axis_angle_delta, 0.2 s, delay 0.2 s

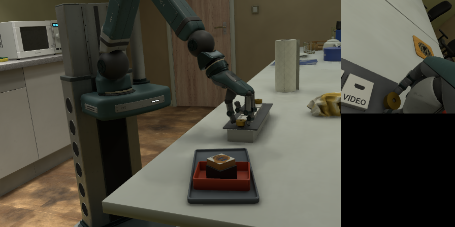R 582 105 59, 0 0 -100, 99 17 0, 18, tips 15 24 124, 15 70 125, 7 44 72. Base. Camera 1216 -566 318, -80 55 -24, 58 81 -8

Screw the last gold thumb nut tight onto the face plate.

gripper: 0.0; thumb: 0.1 1.3 -0.2; index: 0.2 -1.5 -0.3; middle: 0.0 -0.1 -0.2
